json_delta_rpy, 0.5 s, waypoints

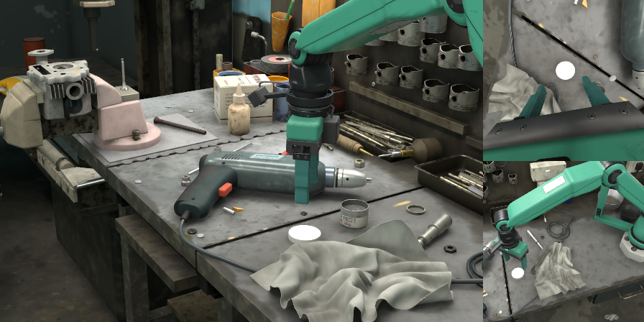R 395 -419 95, 0 0 -100, 0 -100 0, 70. Camera 230 610 561, 23 -90 -38, -97 -25 0

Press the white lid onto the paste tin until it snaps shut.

{"arm": {"position": {"x": 1.3, "y": -5.7, "z": -38.0}, "rotation": {"roll": -0.2, "pitch": -0.2, "yaw": 0.0}}}
